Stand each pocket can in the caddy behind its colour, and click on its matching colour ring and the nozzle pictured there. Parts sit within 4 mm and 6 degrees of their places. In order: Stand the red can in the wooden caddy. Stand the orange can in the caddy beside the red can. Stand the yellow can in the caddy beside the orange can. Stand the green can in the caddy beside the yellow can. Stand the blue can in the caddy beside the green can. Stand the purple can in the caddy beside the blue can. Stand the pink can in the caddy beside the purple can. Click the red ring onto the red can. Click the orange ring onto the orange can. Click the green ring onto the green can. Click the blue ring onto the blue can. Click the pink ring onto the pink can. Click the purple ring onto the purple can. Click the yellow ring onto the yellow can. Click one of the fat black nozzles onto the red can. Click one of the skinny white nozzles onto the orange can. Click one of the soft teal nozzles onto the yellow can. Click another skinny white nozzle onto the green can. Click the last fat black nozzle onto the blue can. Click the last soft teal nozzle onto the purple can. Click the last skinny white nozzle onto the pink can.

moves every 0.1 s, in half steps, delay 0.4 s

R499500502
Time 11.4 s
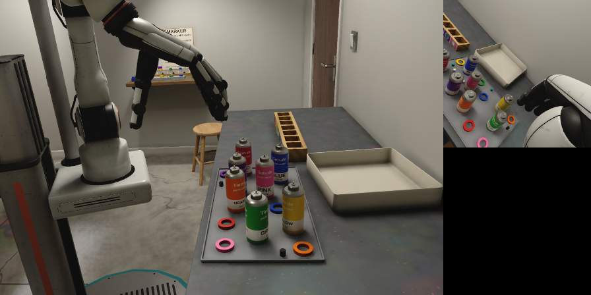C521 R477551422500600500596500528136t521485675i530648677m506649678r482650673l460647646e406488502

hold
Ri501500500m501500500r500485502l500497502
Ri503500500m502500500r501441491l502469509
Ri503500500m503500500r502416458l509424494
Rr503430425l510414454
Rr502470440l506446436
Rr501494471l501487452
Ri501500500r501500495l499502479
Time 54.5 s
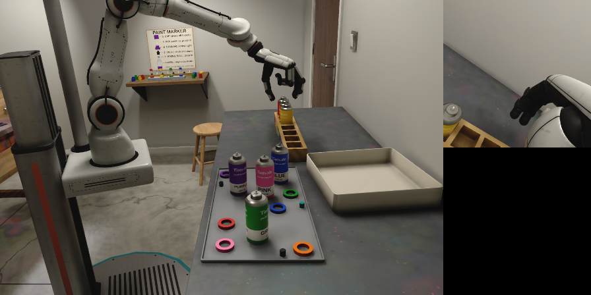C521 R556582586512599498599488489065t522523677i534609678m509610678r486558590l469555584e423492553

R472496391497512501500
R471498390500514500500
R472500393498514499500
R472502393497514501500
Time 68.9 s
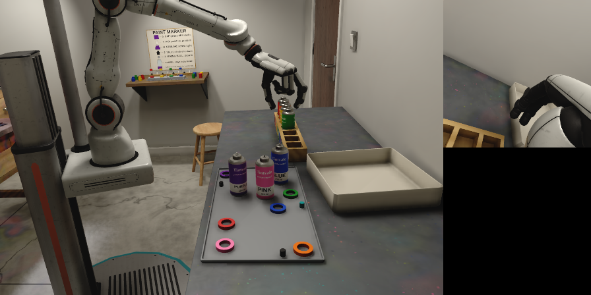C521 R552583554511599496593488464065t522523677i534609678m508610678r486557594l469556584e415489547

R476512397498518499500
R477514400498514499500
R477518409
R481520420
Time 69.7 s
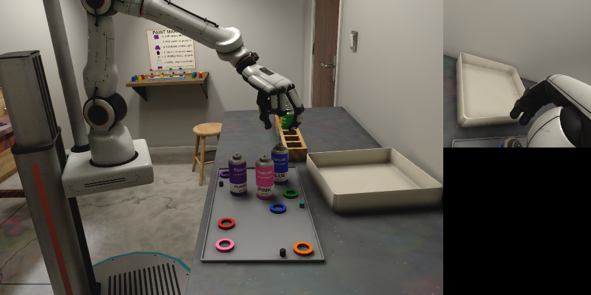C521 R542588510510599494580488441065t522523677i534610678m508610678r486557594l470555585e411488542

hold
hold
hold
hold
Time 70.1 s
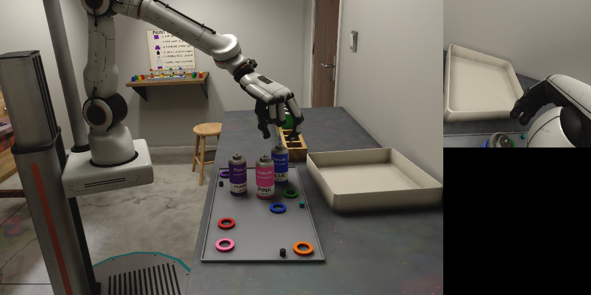C521 R540592502510599494580488441065t522523677i534610678m508610678r486557594l470555585e412489541

R499500502
hold
R499498502
hold
hold
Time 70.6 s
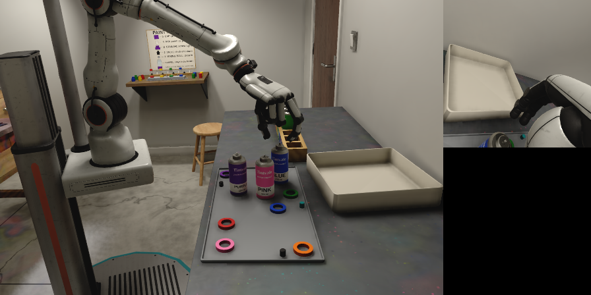C521 R540592502510599493580488441065t522523677i534610678m508610678r486557594l470555585e412489541

R497516501
R496536503
R497554501
R500558500
R498554499
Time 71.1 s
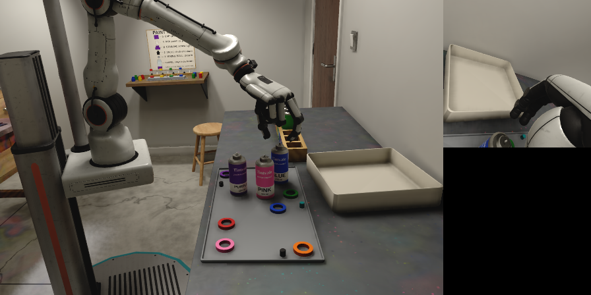C521 R540592502510599493580488441065t522523677i534610678m508610678r486557594l470555585e412489541

R499536502
R499514502
hold
R498498499
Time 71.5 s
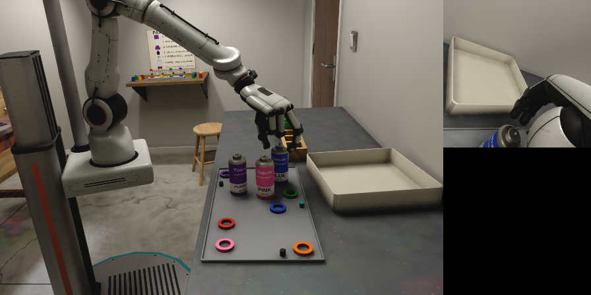C521 R539602503510599493580488441065t522523677i534610678m508610678r486557594l470555585e416489540

hold
Rt500503500i500497500m500496500
Rt500505500i500495500m500494500
Rt500505500i500495500
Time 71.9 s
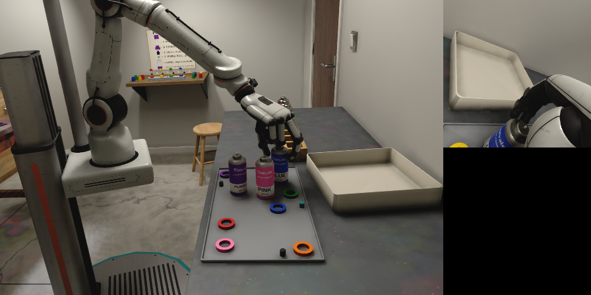C521 R540607503510599493580488441065t522523677i534610678m508610678r486557594l470555585e419490540

Rt500505500i500495500m501494500
Rt500504500i500495500m501494500
Rt500504500i500495500m500494500
Rt500504500i500495500m500499500
Rt500505500i500495500
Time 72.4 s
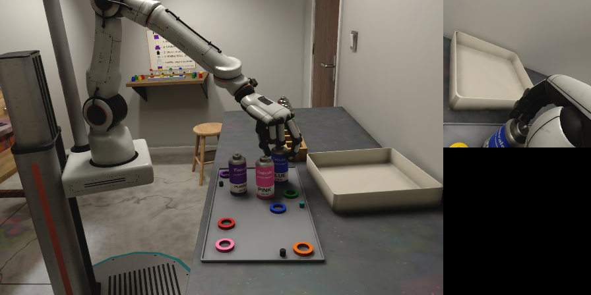C521 R540607503510599493580488441056t522527677i534605678m508605678r486557594l470555585e419490540

Rt500503499i499498499m500497499
Rt500509498i499495499m500493498r500500497l500501498
Rt501516496i498492498m499490497r500500496l501500496
Rt501519496i499491498m500491497r500500496l501501496
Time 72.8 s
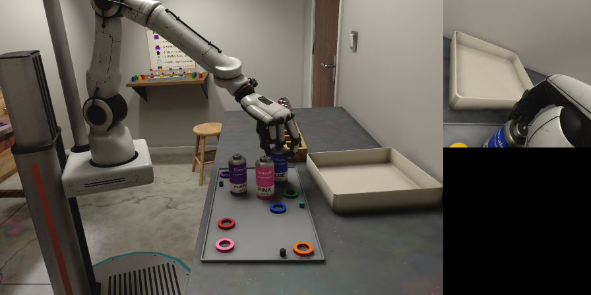C521 R540607503510599493580488441047t522531677i534600678m509599679r486557594l470555585e419490540

Rt501519496i499491498m500490497r500500496l501501496
Rr500500496l501501496
R497496501r500500496
R499486502r500501496l500500497
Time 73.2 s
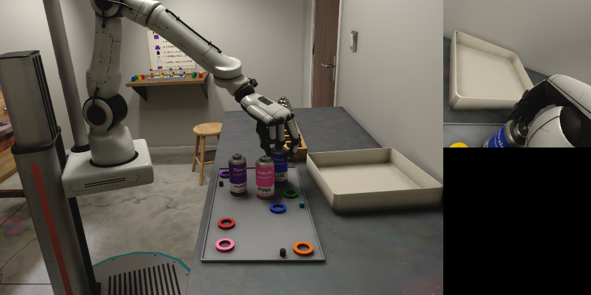C521 R540607503510599493580488441044t522533676i534598678m509598678r486557592l470556582e419490540

R499474506r499501496l500500497
R504458520
R507446537r499501497l500501497
R515442561500494500500
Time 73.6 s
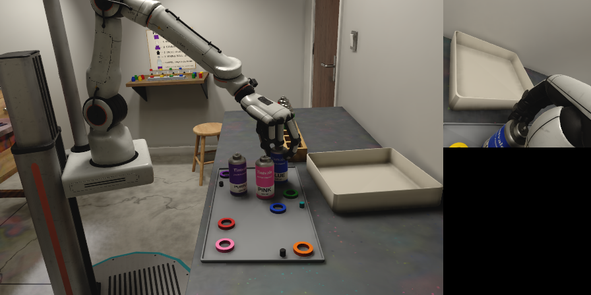C521 R539607503510599493580488441043t522533676i534598678m509597678r486557587l471557578e419490540

R522448584500486500500
R526458599500478500500r500502498l500502499
R525468601500474500500
R526474603500472500500
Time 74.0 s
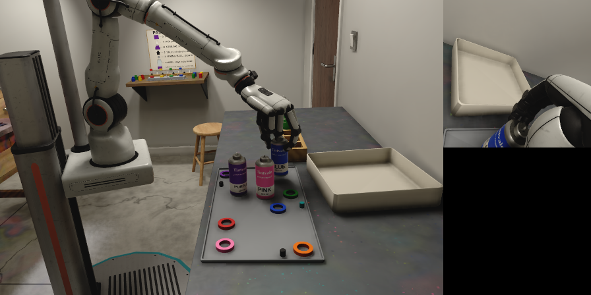C521 R541599507510599493580488441043t522533676i534598678m509597678r486557583l470557574e415489541

R527478606502470501500r499502499
R526484603502470501500
R527488602503470499500
R528490607503470499500
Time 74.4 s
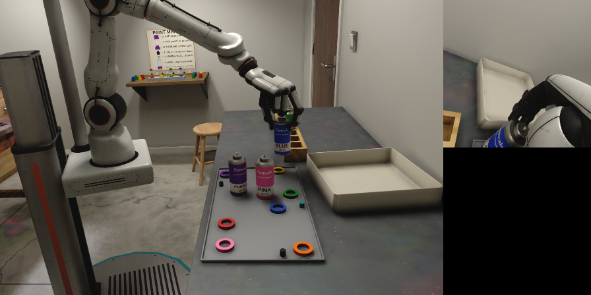C521 R546591526511599493587487453043t522533676i534598678m509597678r486559580l469560572e413489544

R528490604503472499500
R527494606503474499500
R526500603503478499500
R525510596503486499500
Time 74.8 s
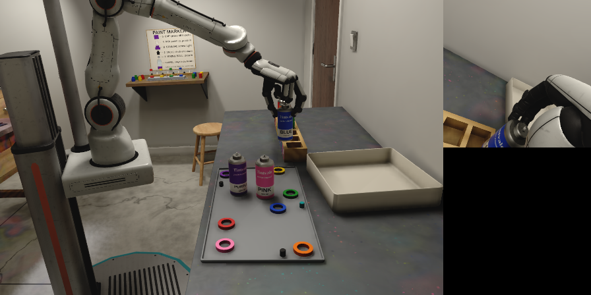C521 R551587546511599495595488470043t522533676i534598678m509597678r485561579l469560572e416489546

R522518584
R513524555503498499500
R506522525
R502512505
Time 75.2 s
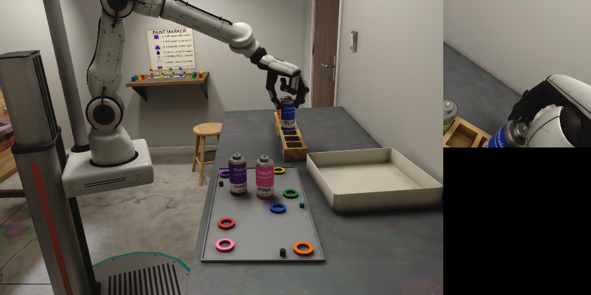C521 R558586572512599498599488491043t522533676i534598678m509597678r485561579l469560572e422491550

hold
hold
R498498499
R498500499
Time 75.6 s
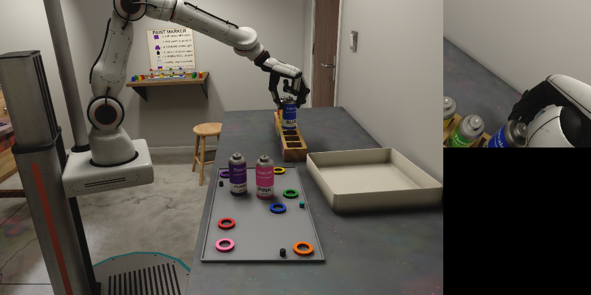C521 R561591584511599498599489494043t522533676i534598678m509597678r485561579l469560572e428494554

R498508499
R501518498
R501528498
R499532497
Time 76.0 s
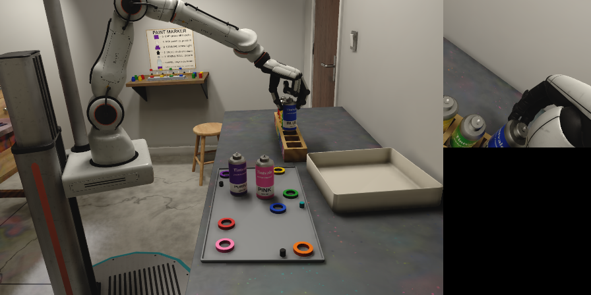C521 R562592585512599499599488494043t522533676i534598678m509597678r485561579l469560572e429494554

R498540499
R498544499
R498536499
R499518497
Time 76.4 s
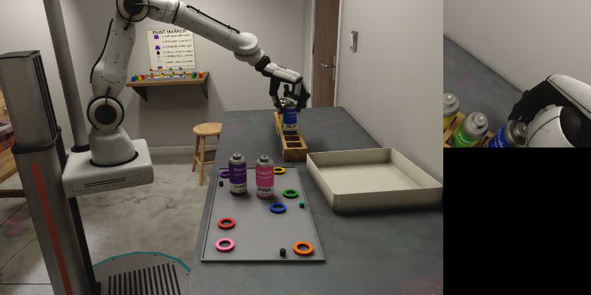C521 R562595585512599499599488494043t522533676i534598678m509597678r485561579l469560572e431494554

R499508497
hold
R496498498
hold
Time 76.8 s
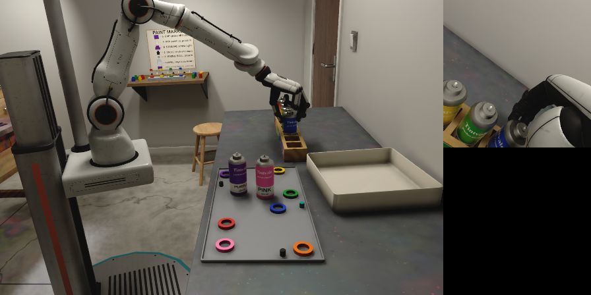C521 R562604585511599499599488494043t522533676i534598678m509597678r485561579l469560572e434496555

R498500499t501515497i499493498m500493498
Rt500505499i500498499m500498499
Rt500499500i500501500m500501500
Rt500499500i500501500m500501500
R498498499t500498500i500502500m500501500
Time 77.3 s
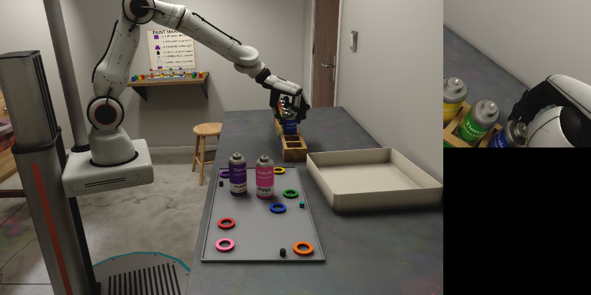C521 R562606585512599499599488494043t521533676i534598678m509597678r485561579l469560572e434496555

R496482498t500498500i500502500m500502500
R494460495t500494500i500506500m500507500r500499502l500499502
R490432484t500492500i499509500m500510500l499500504
R483416470500502500500t500494500r500497508l500498505
R471412449500512500500r500498505l502497508
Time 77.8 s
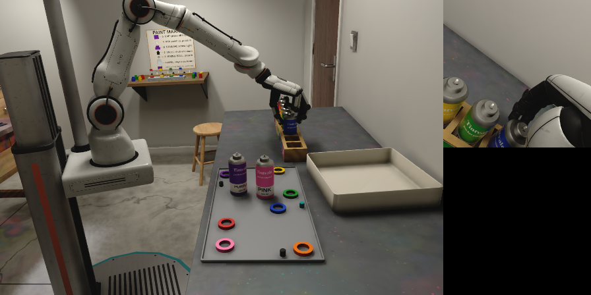C521 R562606585512599499599488494048t521531676i534600678m509600678r485561579l469560572e435496556

R460424432500524500500r501496506l502498505
R450444418500532500500r501498505
R449460411499536502500l500500502
R449476411499538502500r500500503l500500502
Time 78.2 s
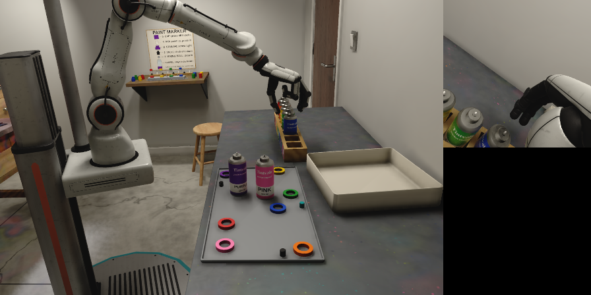C521 R560591580513599499599487492065t521524676i533609678m509610678r485558585l468558577e428493553

R450486414499540502500r500501502
R452496415499540502500r500501502l501499502
R455500418498538504500
R454504420496538503500r499501501
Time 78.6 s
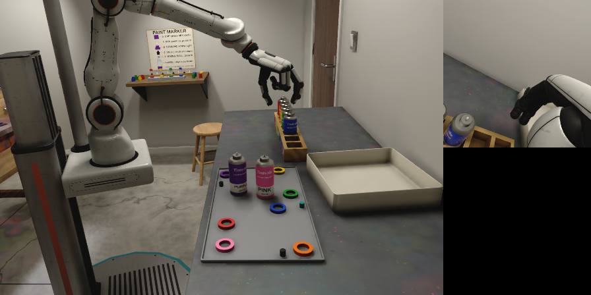C521 R550580563512599497594487469066t521523676i533609678m509610678r486556591l469557582e414489548

R456506421497540501500
R456510421497540501500
R456510421496538503500
R455512418499538502500
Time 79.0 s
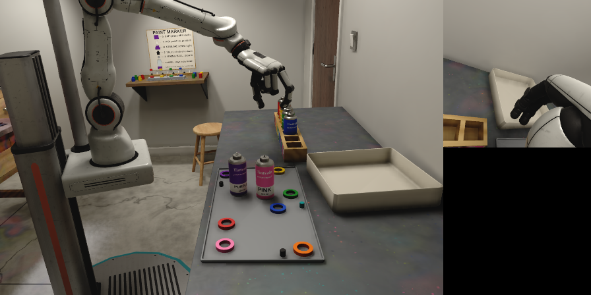C521 R539579545511599494582488444066t521523676i533609678m509610678r486557593l470556584e406488546

R452514415499540502500
R449516409497538501500
R448516406497536501500
R446518401496534503500
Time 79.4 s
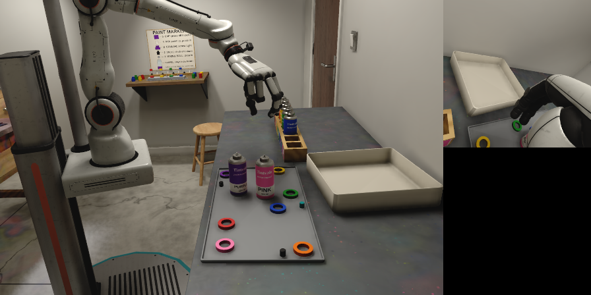C521 R531581531509599491565488425066t521523676i533609678m509610678r486557593l470556584e403488545

R448518402496528503500
R447524408497518501500
R452526419
R466524441
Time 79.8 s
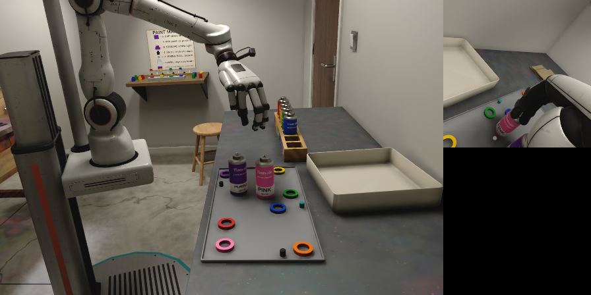C521 R520584511506599490542488410066t521523676i533609678m509610678r486557593l470556584e401487544

R480520464
R492512485497500501500
R497506496
hold
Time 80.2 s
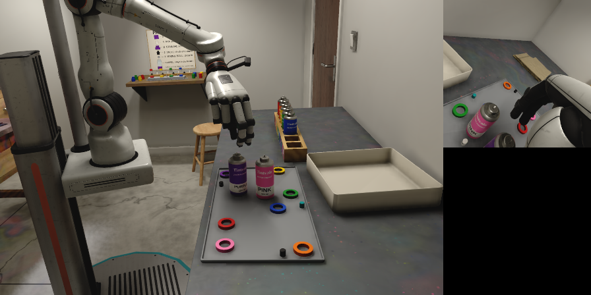C521 R509589492504599489530489405066t521523676i533609678m509610678r486557593l470556584e398487544

hold
R501516503
R502536505
R500554504
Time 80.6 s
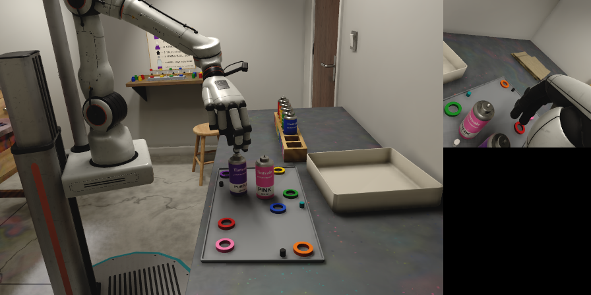C521 R506592488504599489530488405066t521523676i533609678m509610678r486557593l470556584e398487544

R499560502
R500552500
R500536500
R499516502
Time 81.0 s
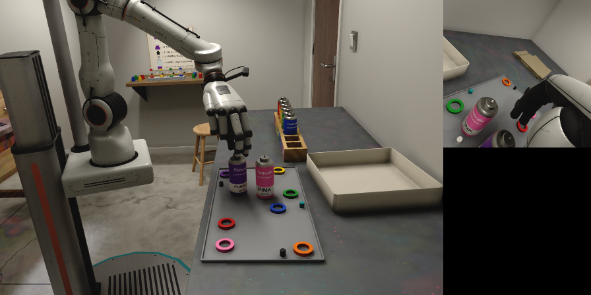C521 R507597488504599488530488405066t521523676i533610678m509610678r486557593l470556584e400487543

hold
hold
R498498499
Rt500503500i500498500m500497500
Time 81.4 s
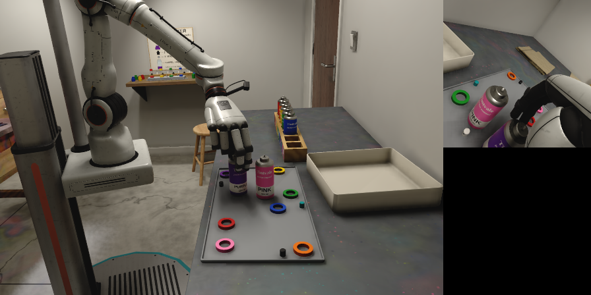C521 R507607488503599488530488405066t521523676i533610678m509610678r486557593l470556584e406488542

Rt500505500i500496500m500495500
Rt500505500i500496500m500495500
Rt500504500i500496500m500495500
Rt500504500i500496500m500495500
Ri500496500m500495500
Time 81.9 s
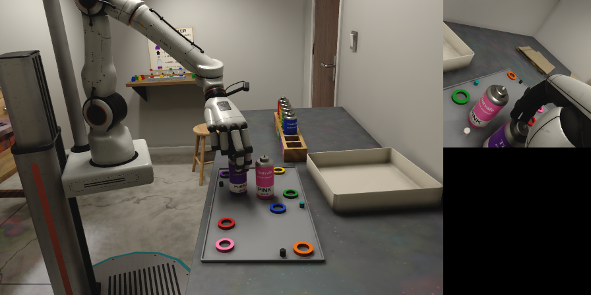C521 R507607488504599488530488405063t521524676i533609678m509609678r486557593l470556584e406488542

Rt500504500i500496500m500495500
Rt500504500i500496500m500500499
Rt500504500i500496500
Rt500499500i501500500m500501500
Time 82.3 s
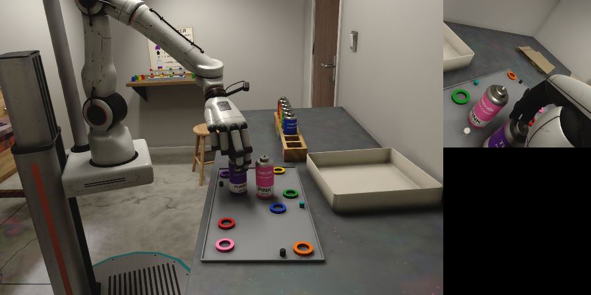C521 R507607488504599488530488405052t521530677i533603678m509602678r486557593l470556584e406488542

Rt501506499i500498500m500495500r500500499l500500499
Rt501513498i499494499m500491499r500500496l500500496
Rt502519496i499491498m499490497l501500496
Ri499492498r500500496l501501496
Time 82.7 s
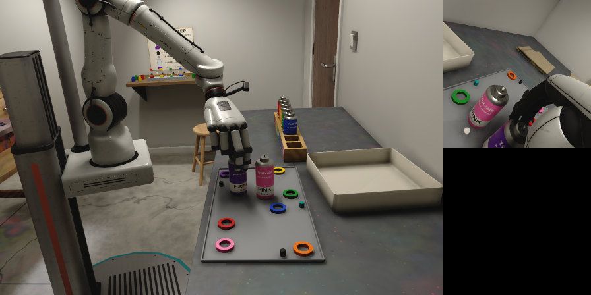C521 R507607488504599488530488405047t521532677i534600678m509602677r486557593l470556584e406488542

R500498500t501519496i499491498m500489497r500500496l501501496
R499488502r500501496
R501474503m500490497r500501496l501501497
R505452509r500501496l500501497
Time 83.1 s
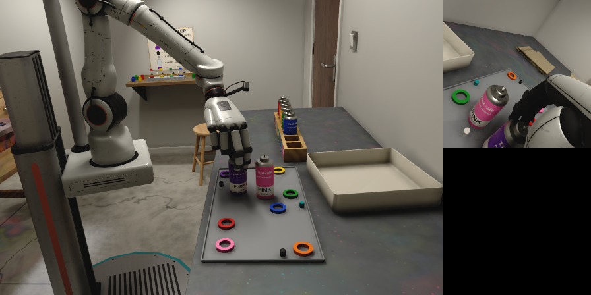C521 R507607488504599488530488405044t522534677i534599678m509599678r486557590l470556581e406488542

R511436519500498500500
R526430539500490500500r500501496l500501497
R538432558502478501500
R545446568502470501500
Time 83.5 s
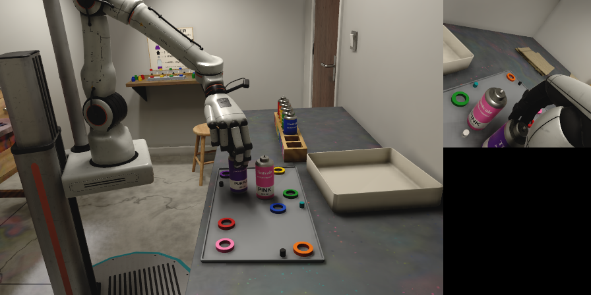C521 R507605489504599488530488405044t522533677i534598678m509599678r486557585l470557577e405488542

R546462571500466500500r499502499l500501499
R546476571500462500500
R543484567502462501500
R542490565503462499500r500502499
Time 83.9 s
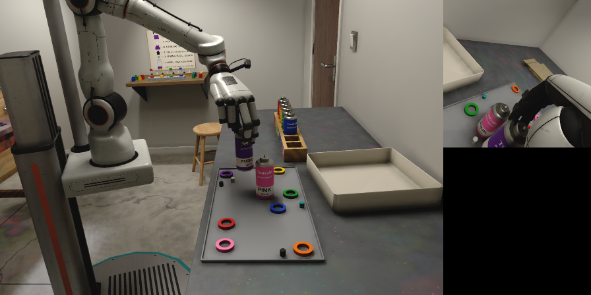C521 R512591497505599489537488408044t522533677i534598678m509599678r486558581l469559573e399487544

R541494562501462498500
R542498560501462498500
R542500560503462499500
R540500559503462499500
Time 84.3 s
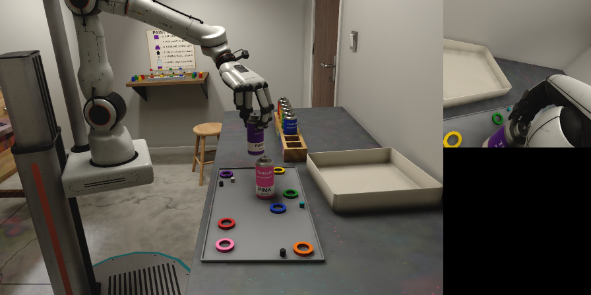C521 R522585512507599489560488421044t522533677i534598678m509599678r486560580l469560573e398487544

R539502561503462499500
R541504562504464497500
R543502563502464496500
R544504566501462498500
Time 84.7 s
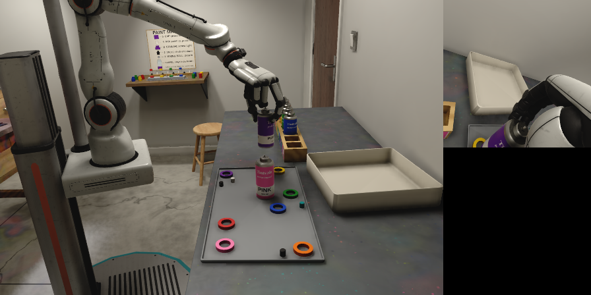C521 R533584527509599492582488444044t522533677i534598678m509599678r486561579l469560572e400487544

R548506572503462499500
R553510579503464499500
R558510583504466497500
R556514582504478497500
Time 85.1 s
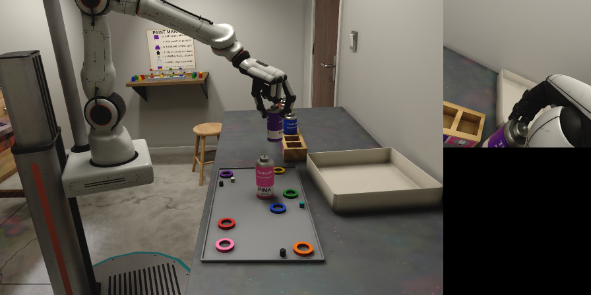C521 R542585541511599495594488468044t522533677i534598678m509599678r486561579l469560572e405488544

R548518572
R533520551
R519518529
R507510512
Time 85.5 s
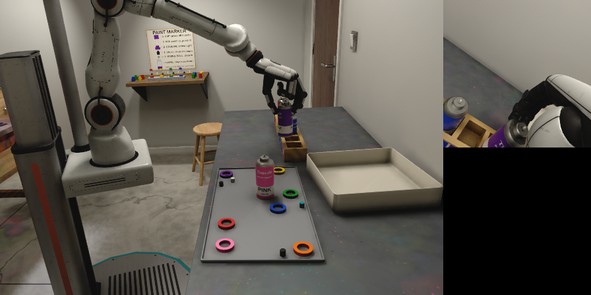C521 R554587558511599498599489493044t522533677i534598678m509599678r486561579l469560572e416489546

R501502503501500498500
hold
hold
R497508496
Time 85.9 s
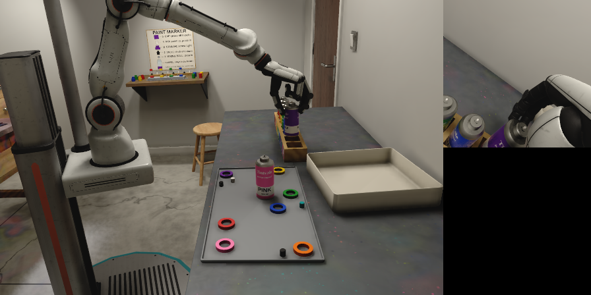C521 R561592568512599499599488494044t522533677i534598678m509599678r486561579l469560572e425492549

R498518495
R498530495
R499534497
R498542499
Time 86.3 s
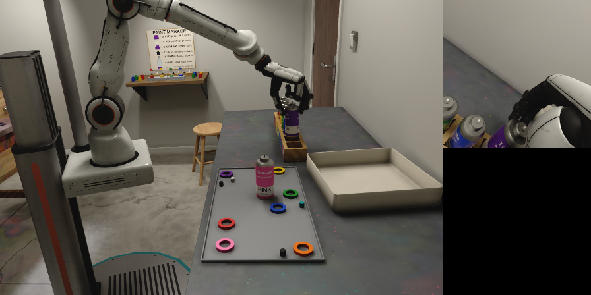C521 R561592568512599499599488494044t522533677i534598678m509599678r486561579l469560572e426492549

R498542499
R498532499
R498520499
R496506498
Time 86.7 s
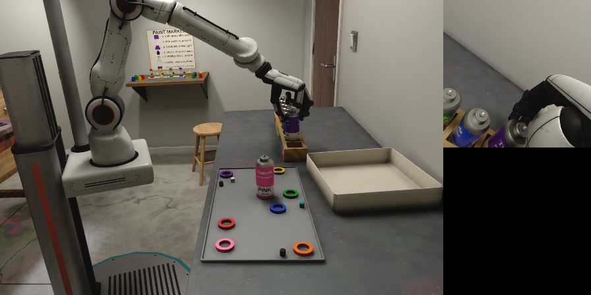C521 R561599567512599499599488494044t522533677i534598678m509599678r486561579l469560572e428493549

hold
hold
hold
R498500499t501510498i499496499m500495498
